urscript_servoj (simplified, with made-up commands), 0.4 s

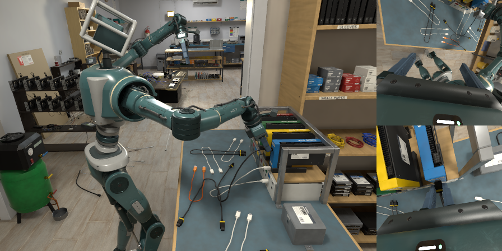R joints 62 87 -65 100 65 -69 54, 464 -548 1035, 40 -29 -87, -58 -81 0, 17. L joints 115 19 -75 70 -55 99 -153, 452 11 1330, -9 -43 -90, -59 -71 40, 110. Torso joints 461. Base. Camera -287 -1110 1514, 51 77 -39, 83 -56 -3
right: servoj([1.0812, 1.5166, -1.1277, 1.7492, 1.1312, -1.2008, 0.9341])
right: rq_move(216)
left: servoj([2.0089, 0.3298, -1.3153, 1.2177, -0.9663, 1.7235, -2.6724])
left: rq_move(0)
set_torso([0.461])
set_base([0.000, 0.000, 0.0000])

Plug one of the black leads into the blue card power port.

right: servoj([1.0833, 1.4920, -1.1244, 1.7074, 1.1185, -1.1914, 0.9163])
right: rq_move(255)
left: servoj([2.0074, 0.3223, -1.3176, 1.2054, -0.9682, 1.7254, -2.6778])
set_base([0.000, 0.000, 0.0004])
